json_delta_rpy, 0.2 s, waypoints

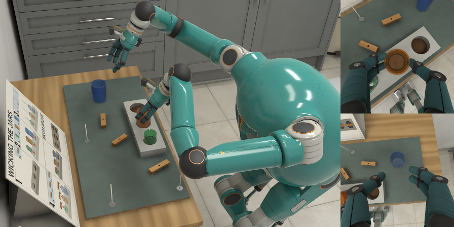R 534 -368 169, 50 -4 -87, -7 -100 0, 50, tips 0 -34 145, 12 33 147, -12 33 146. L 474 -156 87, 40 -33 -85, -63 -77 1, 43, tips 0 31 145, 12 -29 147, -12 -30 147. Camera 784 960 1040, -26 -73 -64, -95 31 4

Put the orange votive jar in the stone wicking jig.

{"right": {"position": {"x": 0.0, "y": 0.1, "z": 0.1}, "thumb": {"thumb_x": 0.0, "thumb_y": 0.3, "thumb_z": 0.0}, "index": {"index_x": 0.0, "index_y": 0.3, "index_z": 0.0}, "middle": {"middle_x": 0.0, "middle_y": -0.1, "middle_z": 0.0}}, "left": {"position": {"x": 0.0, "y": 0.0, "z": -4.0}, "grip": 0.23, "thumb": {"thumb_x": 0.0, "thumb_y": -11.5, "thumb_z": -2.7}, "index": {"index_x": 0.0, "index_y": 9.0, "index_z": -2.0}, "middle": {"middle_x": 0.0, "middle_y": 9.1, "middle_z": -1.7}}}
